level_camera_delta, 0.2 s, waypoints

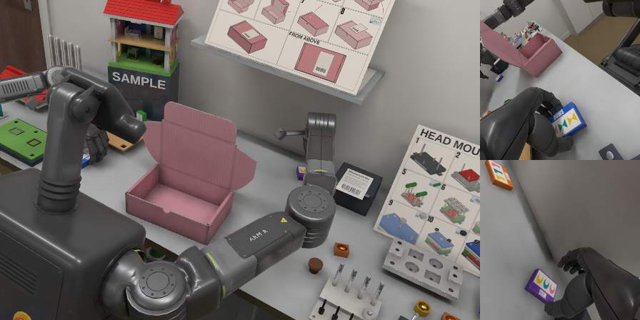R 303 722 1067, 24 96 10, -1 -10 100, 67, tips 15 6 125, 21 88 125, 4 88 125, -12 89 122, -28 91 109. L -342 777 1040, 0 100 0, -85 0 53, 46, tips 16 -15 124, 21 -75 125, 4 -75 125, -13 -75 122, -28 -73 109. Base. Camera 793, 7 58 81, 99 -13 0

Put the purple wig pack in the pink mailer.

R500500500500500500501t500500500i500501500m500500500r500500500l500499500 L504486495500500500485t500489499i499508499m500505499r501503499l500502500 B500500500
